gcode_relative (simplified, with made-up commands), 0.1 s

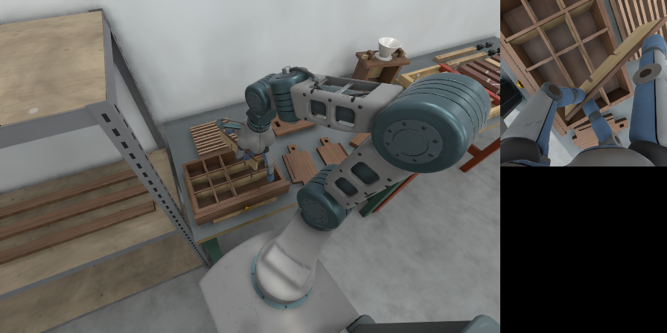R 389 -96 999, 21 4 -98, 20 -98 0, 0, tips 0 -9 156, 109 0 150, 0 8 156, -99 0 155. Base. Head -30 54. Camera 2 127 1548, 51 -29 -81, -50 -86 0

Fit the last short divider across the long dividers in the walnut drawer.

G91 G1 X-9.6 Y1.8 Z-7.0 A0.0 B0.1 C-4.1 S0.0
